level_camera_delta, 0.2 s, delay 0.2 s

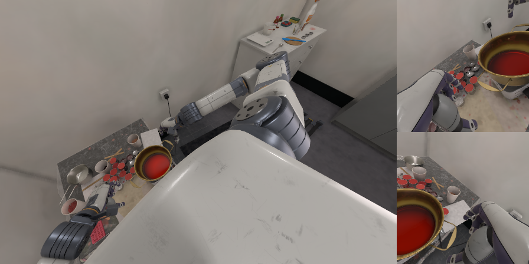R -147 577 328, -13 97 -22, -85 0 53, 55, tips 15 0 124, 15 94 125, 6 44 74, -10 40 66, -21 39 59. L -327 604 71, 15 98 13, 46 5 -89, 45, tips 15 -6 125, 15 -88 126, 6 -44 74, -10 -40 66, -22 -39 60. Base. Camera 764, 0 85 53, 100 0 0

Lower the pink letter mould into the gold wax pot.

R510497516500500500501t500500500i500500500m500500500r500500500l500501499 L470512469500534505501t500501500i500500500m500500500r500500500l500500500 B500500500
